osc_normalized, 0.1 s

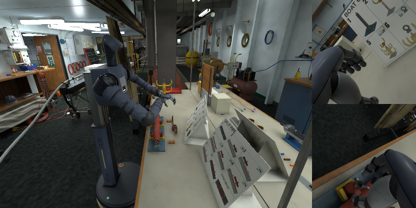R 308 139 82, 1 1 -100, -56 83 0, 25, tips 15 19 125, 15 74 125, 7 44 73, -10 41 64, -22 40 58. L 471 310 153, 40 9 -91, -91 16 -38, 63, tips 15 -8 124, 20 -86 125, 4 -86 125, -12 -87 121, -27 -88 110. Base. Camera 469 -1066 708, -10 92 -37, 100 9 -3

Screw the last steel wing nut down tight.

[0.002, -0.011, 0.019, -0.037, -0.023, 0.000, 0.49, 0.000, 0.000, 0.000, 0.000, 0.000, 0.000, 0.000, 0.000, 0.000, 0.000, 0.000, 0.000, 0.000, 0.000, 0.000, 0.000, 0.000, 0.000, 0.000, 0.000, 0.000, -0.33, 0.000, 0.000, 0.000, 0.000, 0.000, 0.000, 0.000, 0.000, 0.000, 0.000, 0.000, 0.000, 0.000, 0.000, 0.000, 0.000, 0.000, 0.000]
